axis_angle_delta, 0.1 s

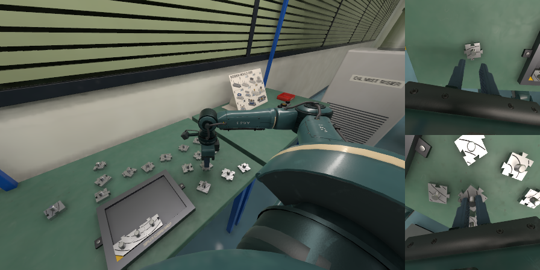R 384 -321 65, 1 0 -100, 79 -62 1, 13. L 395 253 110, 0 0 -100, -17 -99 0, 28. Base. Camera 96 -56 497, 62 -52 -59, -64 -77 0

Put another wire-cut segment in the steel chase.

right position: -0.7 6.2 0.1; rotation: 0.00 0.00 -1.00 22.0; gripper: 0.0
left position: 0.0 0.0 0.0; gripper: 2.9
base: 0.0 0.0 0.0
